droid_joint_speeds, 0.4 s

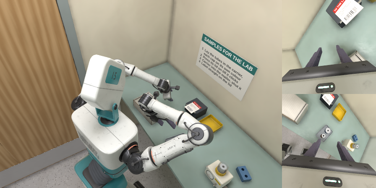R joints 135 33 -94 132 -71 100 78, 342 -167 255, 41 -28 -87, 18 -91 38, 72. L joints 113 5 -123 76 -94 60 26, 646 44 121, 55 8 -83, -61 -64 -47, 63. Torso joints 316. Base. Camera -240 -553 1196, 49 50 -71, 72 -70 0

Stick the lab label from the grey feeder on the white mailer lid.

[0.21, 0.17, -0.11, 0.05, 0.12, 0.03, -0.04, 0.44, 0.07, -0.35, -0.20, 0.22, -0.73, -0.24, 0.03, 0.56, 0.001, 0.000, 0.000, 0.000]
